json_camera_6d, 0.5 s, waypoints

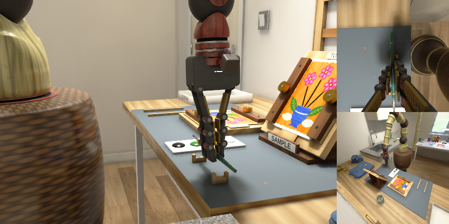R 89 72 621, 4 99 16, -96 8 -26, 8. Base. Camera 270, -1 -98 -21
{"arm": {"position": [0.089, 0.072, 0.621], "rotation": [0.270, 0.138, -0.953, -0.962, 0.081, -0.261], "gripper": 0.008}, "base": [0.000, 0.000, 0.000]}

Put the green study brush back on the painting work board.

{"arm": {"position": [0.087, 0.071, 0.623], "rotation": [0.274, 0.129, -0.953, -0.961, 0.080, -0.266], "gripper": 0.000}, "base": [0.000, 0.000, 0.000]}
